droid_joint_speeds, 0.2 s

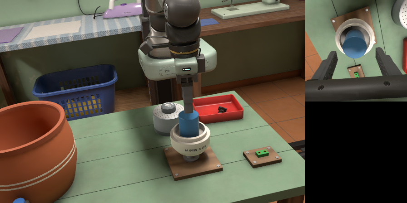R joints 21 46 25 66 -19 72 -75, 677 -87 188, 0 0 -100, -98 21 0, 68. Torso joints 442. Camera 1325 -263 551, -87 12 -47, 19 98 -10

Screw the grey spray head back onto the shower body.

[0.34, -0.40, 0.34, 0.53, -0.09, -0.05, -0.91, 0.38, 0.001]
